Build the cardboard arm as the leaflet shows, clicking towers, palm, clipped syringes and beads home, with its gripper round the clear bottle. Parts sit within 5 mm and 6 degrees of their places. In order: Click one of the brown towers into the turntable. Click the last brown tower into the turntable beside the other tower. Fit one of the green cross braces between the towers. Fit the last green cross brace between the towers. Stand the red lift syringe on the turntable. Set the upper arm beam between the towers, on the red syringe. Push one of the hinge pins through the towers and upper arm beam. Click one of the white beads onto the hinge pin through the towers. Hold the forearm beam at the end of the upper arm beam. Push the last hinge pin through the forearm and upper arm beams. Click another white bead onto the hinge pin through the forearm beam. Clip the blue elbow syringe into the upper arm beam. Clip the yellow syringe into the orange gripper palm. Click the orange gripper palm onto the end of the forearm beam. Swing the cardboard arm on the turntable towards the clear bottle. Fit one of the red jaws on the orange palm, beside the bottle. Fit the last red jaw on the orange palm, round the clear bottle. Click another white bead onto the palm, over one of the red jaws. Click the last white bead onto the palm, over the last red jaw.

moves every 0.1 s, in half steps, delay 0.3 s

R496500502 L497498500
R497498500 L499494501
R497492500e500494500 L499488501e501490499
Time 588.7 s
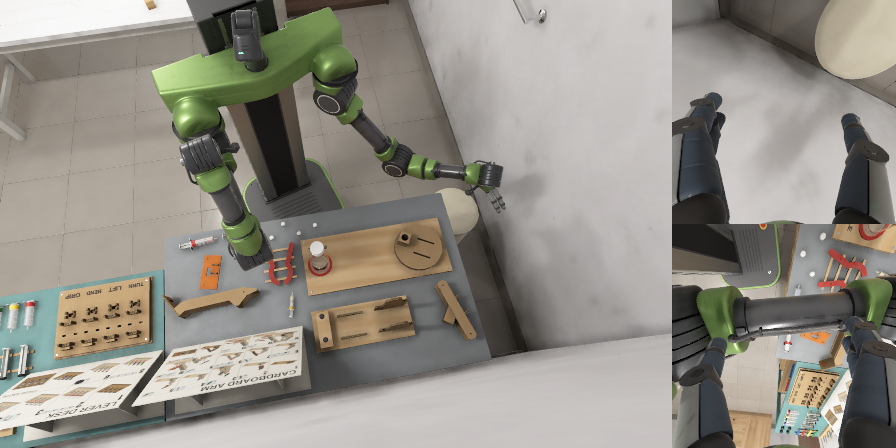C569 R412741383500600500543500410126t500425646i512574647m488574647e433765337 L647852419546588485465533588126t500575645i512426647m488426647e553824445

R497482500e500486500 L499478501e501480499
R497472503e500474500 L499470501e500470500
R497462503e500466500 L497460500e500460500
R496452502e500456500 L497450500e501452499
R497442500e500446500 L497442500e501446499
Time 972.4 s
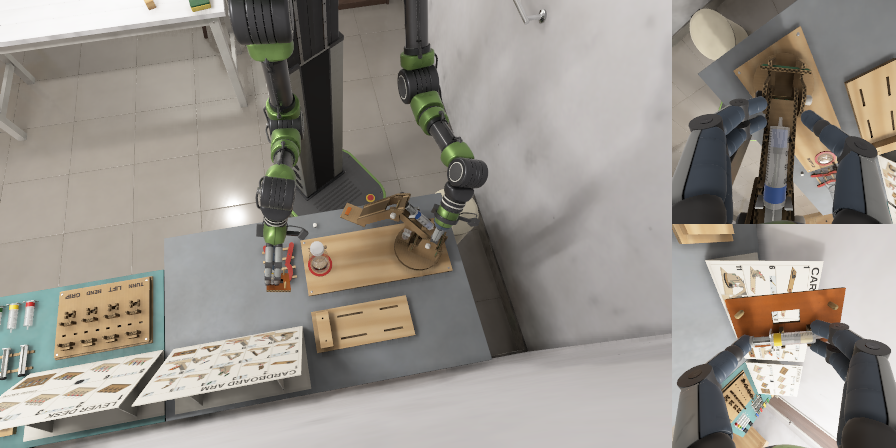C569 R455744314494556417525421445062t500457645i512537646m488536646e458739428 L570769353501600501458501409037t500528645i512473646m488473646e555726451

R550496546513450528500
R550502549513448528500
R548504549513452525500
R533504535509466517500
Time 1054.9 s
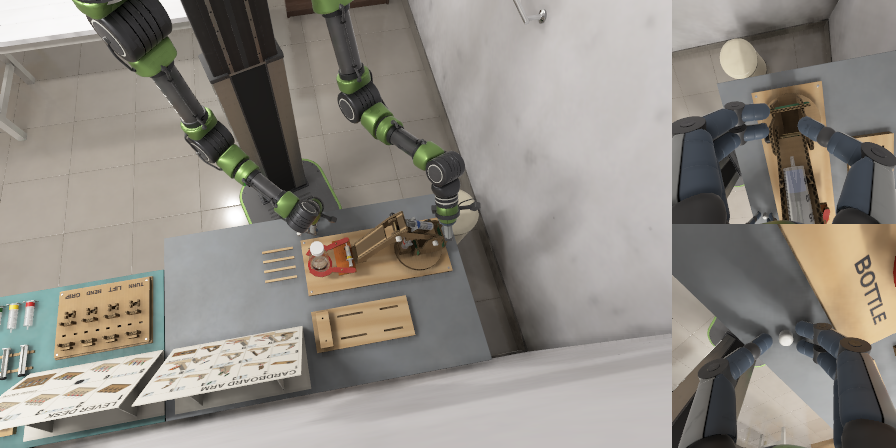C569 R475821379500600500465500406026t500478645i512521647m488521646e404738412 L580771359530595504491507401028t500523630i512478631m488478631e512732441

hold
Rt500505500i500495500m500496500
hold
Ri500495500
Rt500505500i500495500m500496500
Rt500505500i500495500m500496500
Rt500505500i500495500
Rt500505500i500494500m500496500
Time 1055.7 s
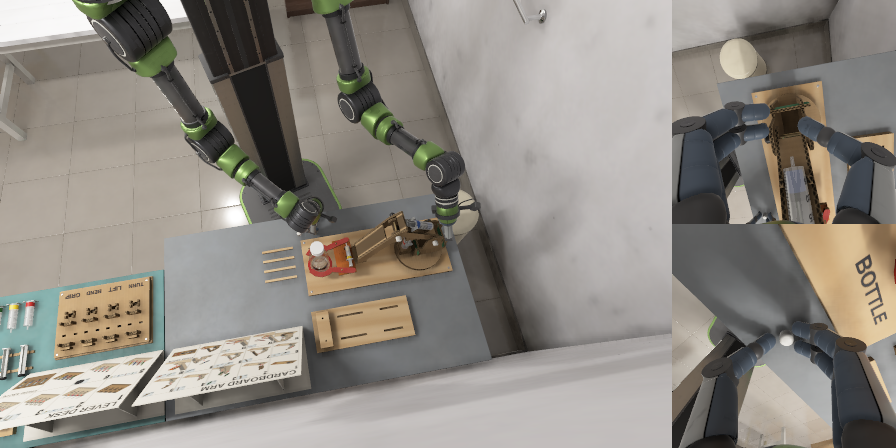C569 R475821379500600500465500406017t500483645i512516647m488517646e403738412 L580771359530595504491507401028t500523630i512478631m488478631e512732441

Rt500505500i500494500m500496501
Rt500500499i500499500
Rt500503498i500497498m500499499
Rt500507497i500494497m500497498
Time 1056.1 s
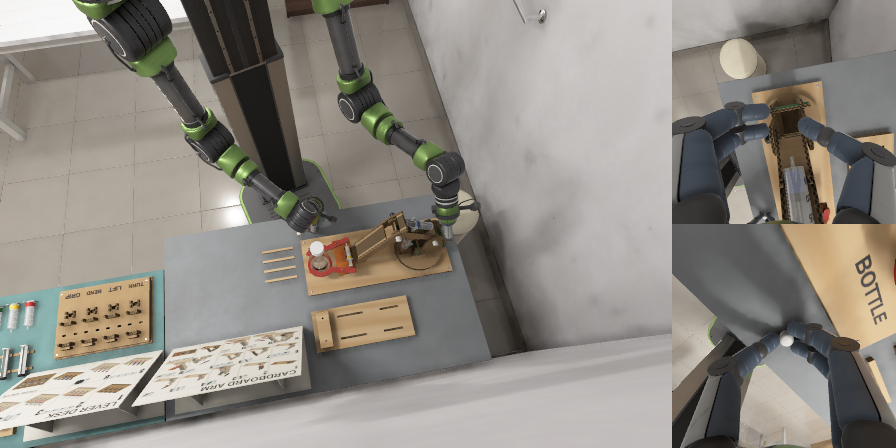C569 R475821379500600500465500406008t500487646i512512647m488514646e403738412 L580771359530595504491507401028t500523630i512478631m488478631e512732441

Rt500511496i500492497m500495497
Ri500492497m500494497
hold
Ri500491497
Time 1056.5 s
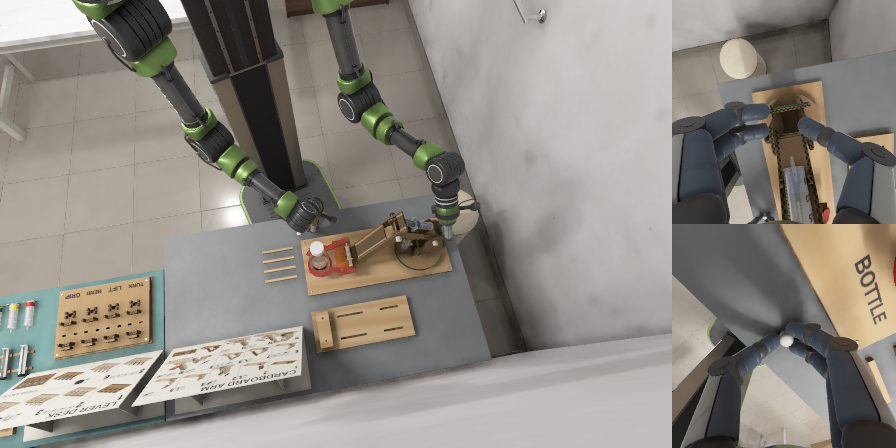C569 R475822379500600500465500406006t500488645i512511647m488513646e403738412 L580771359530595504491507401028t500523630i512478631m488478631e512732441

Rm500494498
hold
hold
R499478501
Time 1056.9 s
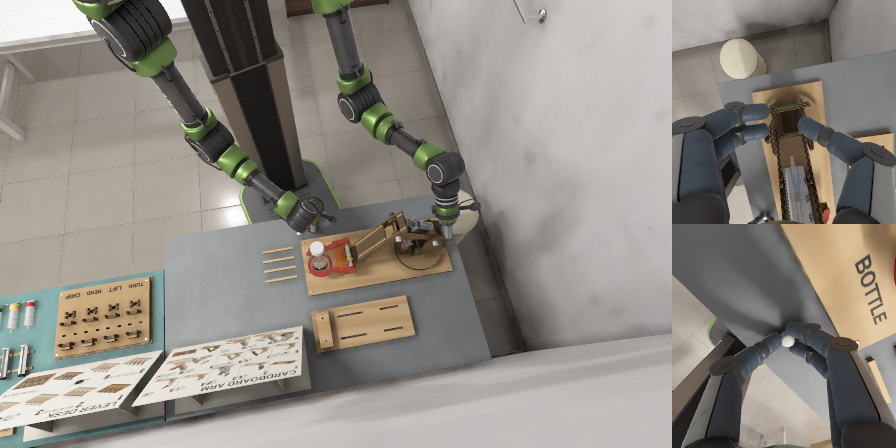C569 R475821379500600500465500406005t500490645i512511647m488512646e403738412 L580771359530595504491507401028t500523630i512478631m488478631e512732441

R499458501
R499458501
hold
hold
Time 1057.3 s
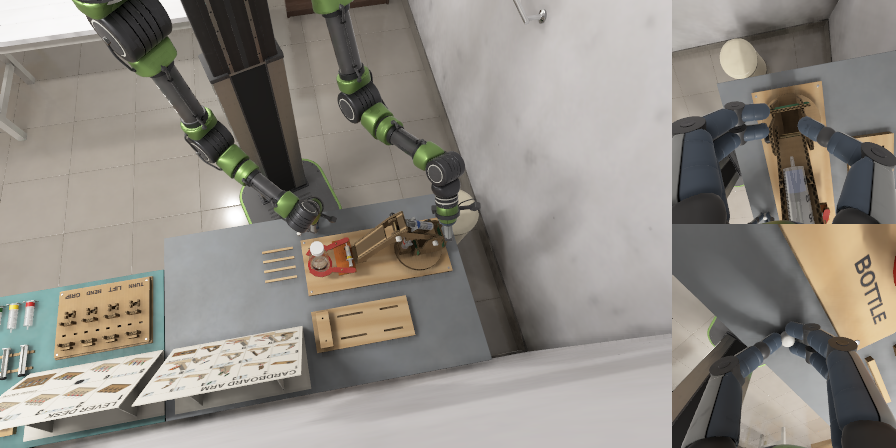C569 R475820379500600500465500406005t500490645i512510647m488512646e403738413 L580771359530595504491507401028t500523630i512478631m488478631e512732441

hold
hold
Lt500503502i500498502m500498502
Lt500514511i500487511m500487511
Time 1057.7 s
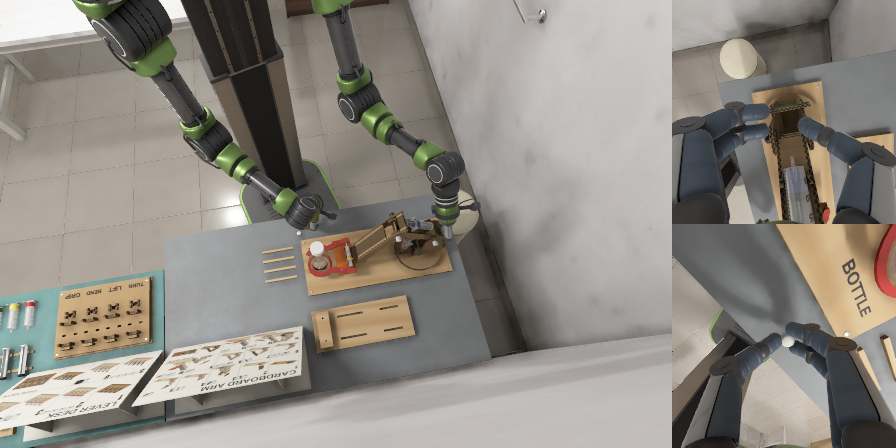C569 R475816379500600500465500406005t500490645i512510647m488512646e402738413 L580771359530595504491507401028t500523630i512478631m488478631e512732441

Lt500533517i500468517m500469517
Lt500543513i500461513m500461513
Lt500536505i500466505m500466505
Li500481500m500481500
Lt500509498i500488498m500488498
hold
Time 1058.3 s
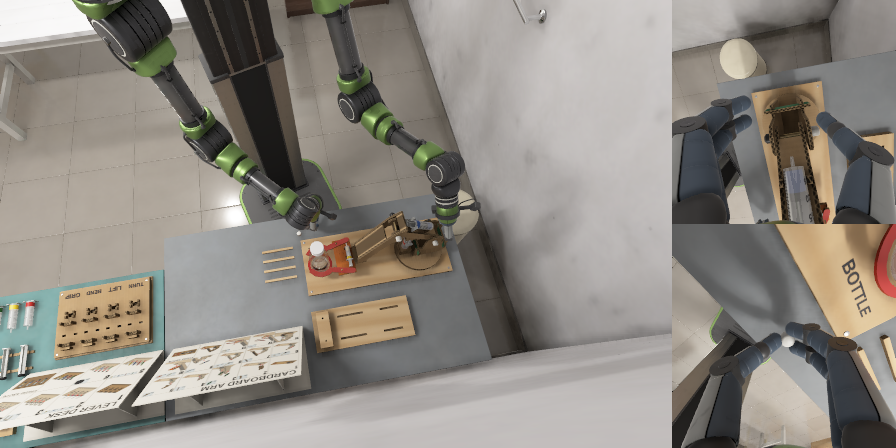C569 R475816379500600500465500406005t500490645i512510647m488512646e402738413 L580771359530595504491507401100t500560647i512443648m488443648e512732441

Li500496499m500496499
R514488494495492493500 L490496499498492509500t500492500i500509500m500509500
R540468480485476481500 L476490497494476524500t500487500i500513500m500512500
R563450466475460471500 L463486493491462540500t500488500i500512500m500512500
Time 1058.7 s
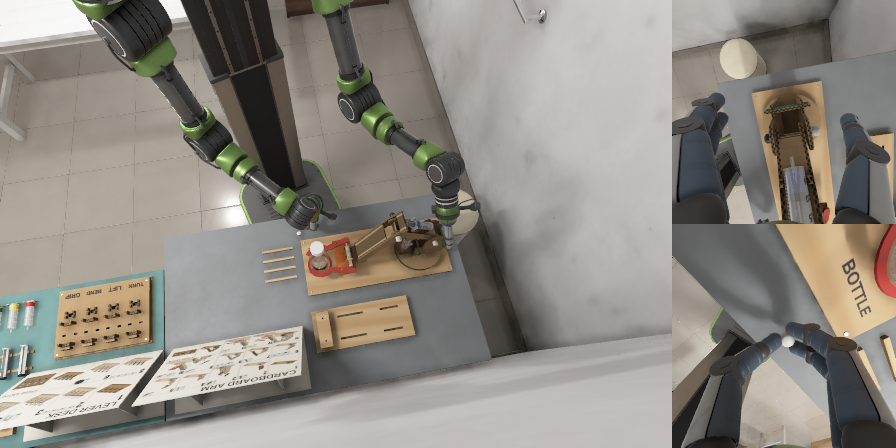C569 R475816379500600500465500406005t500490645i512510647m488512646e402738413 L580771359530595504491507401126t500574645i512427646m488427647e512732441

R572440457467452465500 L456484492487454547500t500489500i500511500m500511500
R573436453464448465500 L460486493489460542500t500488500i500512500m500511500
R570434447462448465500 L474490498493476526500t500488500i500512500m500511500
R565434443459448468500 Lt500489500i500511500m500511500
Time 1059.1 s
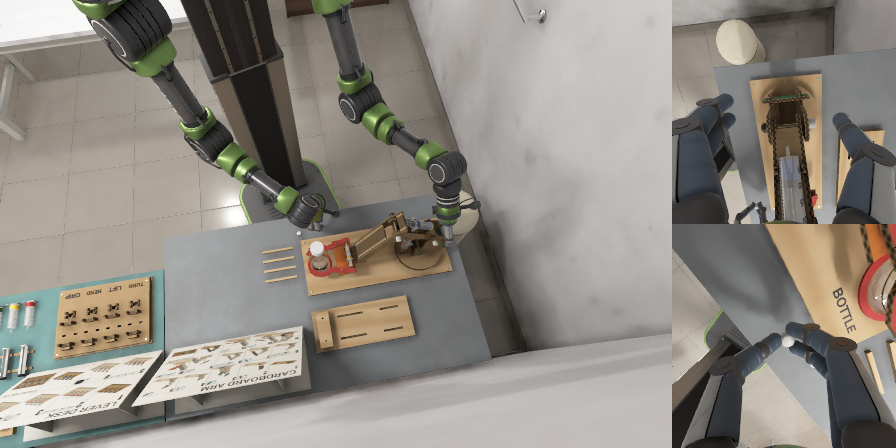C569 R482810375512599491479494402005t500490645i512510647m488512646e404738412 L575770358515599503505503400105t500562646i512440647m488440647e514731440

R559436441457450469500 Lt500489500i500512500m500511500
R554438438455450472500 Lt500488500i500512500m500512500
R547438437455450475500 Lt500488500i500512500m500512500
R539440436454448480500t500507497i500491496m500493497 Lt500488500i500512500m500512500
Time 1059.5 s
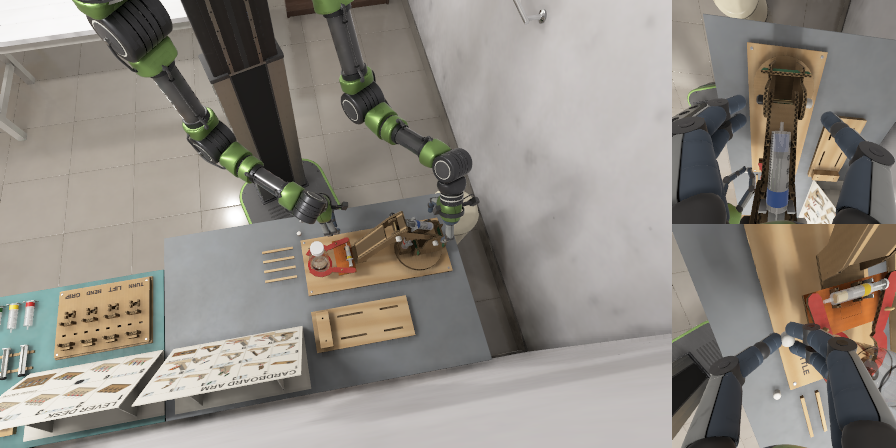C569 R495799365536590477506473404005t500490645i512510647m488512646e406737411 L571769357500600500519500402077t500548646i512454647m488453647e514731440

R534442436453448484500 Lt500496500i500502500m500503500
R530446438453448487500 L497498500t500495499i500504499m500504499
R524448441451446491500 Lt500496500i500504500m500504500
R517454445452446494500 Lt500495500i500505500m500505500
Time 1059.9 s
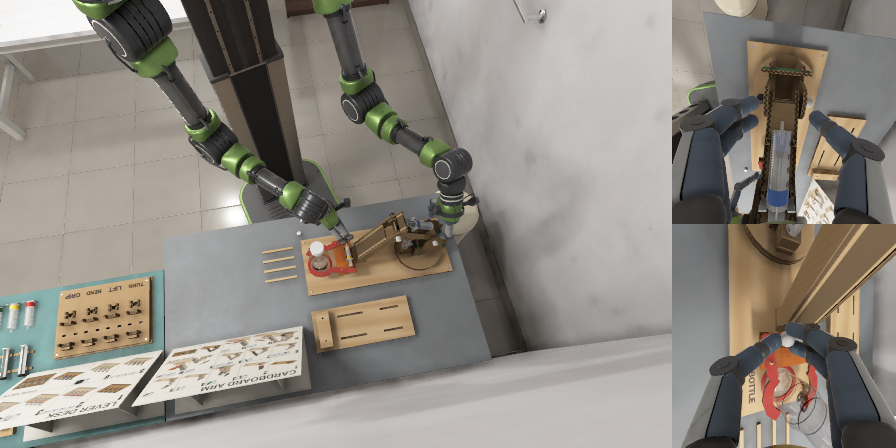C569 R504789354556577469528447420005t500490645i512510647m488512646e408737409 L571769357500600500519500402049t500534646i512468647m488467647e514731440

R513458450452446497500 Lt500499500i500500501m500501500
R510464453453446501500 Lt500496499i500503499m500503499
R506468457454446506500 Lt500499500i500501500m500502500
R504474463454444509500 Lt500497500i500503500m500503500
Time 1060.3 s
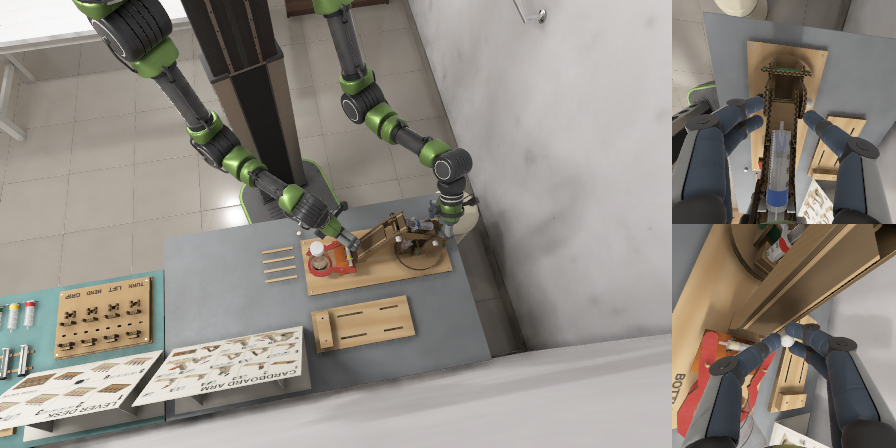C569 R508781345569565469544428446005t500489645i512510647m488512645e410736407 L571769357500600500519500402042t500530646i512471647m488470647e514731440

R500480467457444512500 Lt500494499i500505499m500504499
R499484472458444513500 Lt500501500i500501500m500501500
R496490475460444518500 Li500499500m500499500
R493494480460444520500
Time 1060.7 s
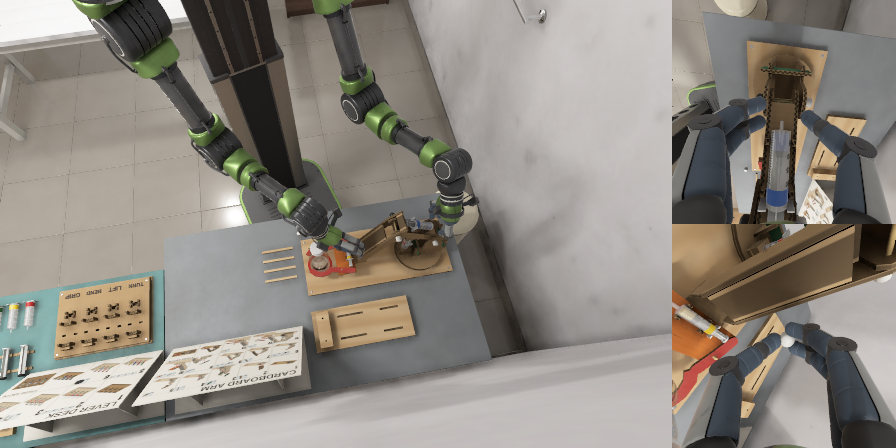C569 R510775336578559478558419489005t500489645i512510647m488512645e412735403 L571769357500600500519500402036t500527645i512473647m488473646e514731440

R492498485461444522500
R490502488464444524500
R488508489464442527500
R485512492466442529500
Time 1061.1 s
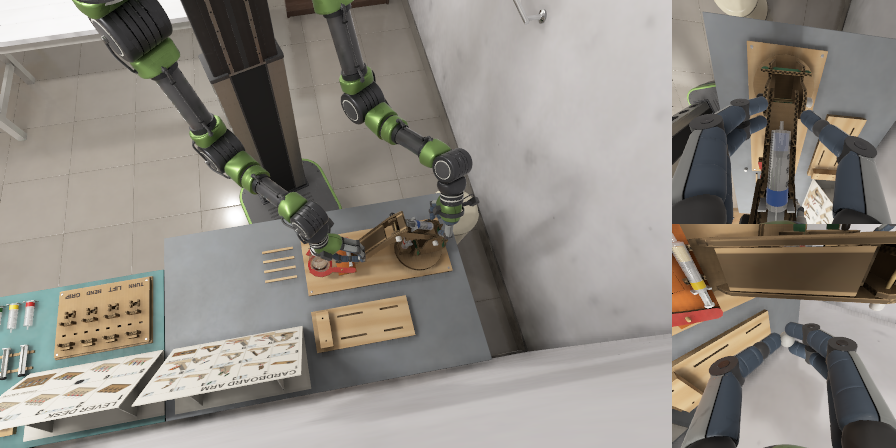C569 R510774332577563489563428528005t500489645i512510647m488512645e414734401 L571769357500600500519500402037t500528645i512474646m488473646e514731440

R484514494467442530500
R484516497470444533500
R483520498472444534500
R483522498472444534500
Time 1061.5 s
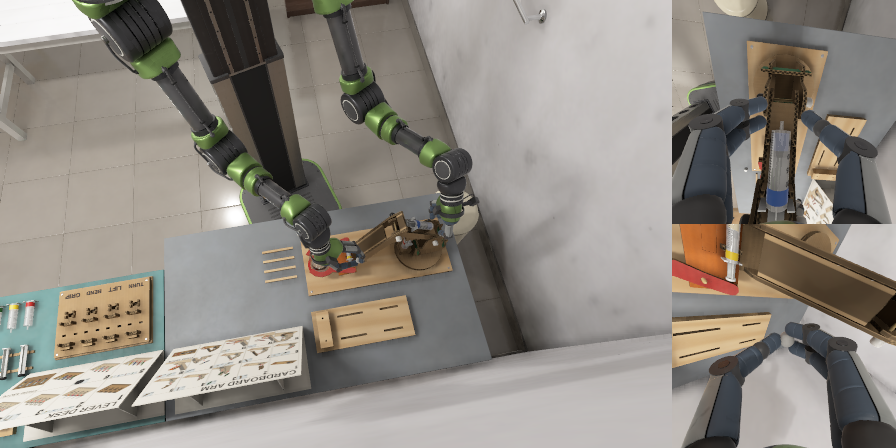C569 R508776331568573501557446562005t500489645i512510647m488512645e416733399 L571769357500600500519500402038t500528645i512474646m488473646e514731440

R482524499473442535500
R482526502473442535500
R480530504475442537500
R482532505476444538500
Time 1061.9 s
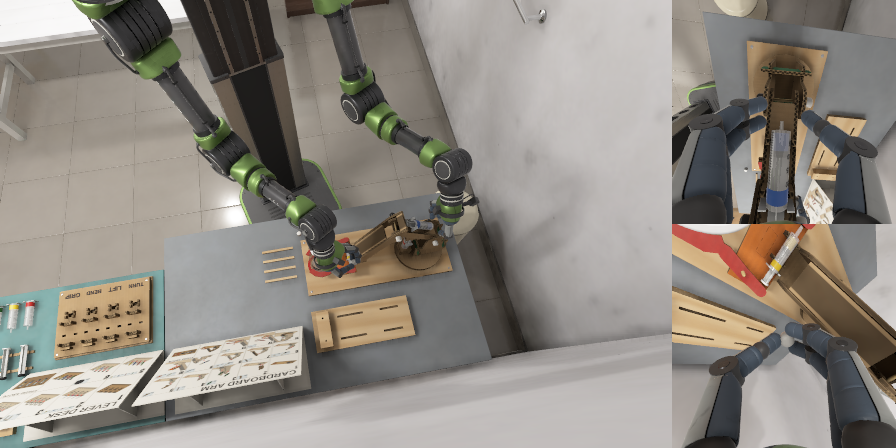C569 R505780330551586507540469586005t500489645i512510647m488512645e419731398 L571769357500600500519500402038t500528645i512474646m488473646e514731440

R482534505478444539500
R483534506478442539500
R485536508479442538500
R488530508483452531500
